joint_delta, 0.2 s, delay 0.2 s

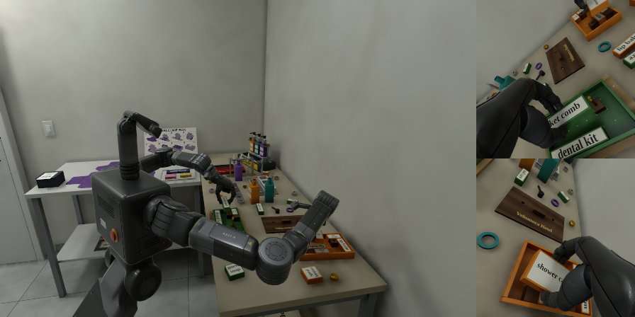R joints 65 69 -49 78 97 -70 -33, 525 -446 94, 0 1 -100, 81 59 0, 53, tips 15 13 124, 24 81 125, 6 81 125, -10 42 56, -22 41 51. L joints 93 22 -82 114 62 -77 59, 424 -49 135, 0 0 -100, -81 58 -1, 24, tips 15 -24 124, 24 -63 125, 6 -62 126, -10 -42 56, -22 -42 51. Torso joints 268. Base. Camera -330 -857 719, 68 66 -32, 69 -72 0

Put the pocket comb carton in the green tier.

R584321488201482424259486t501511499i499495499m500494499r500500500l501499501 L428529451512411548504485t501487497i499505499m500507497r500500500l500500500 B500500500
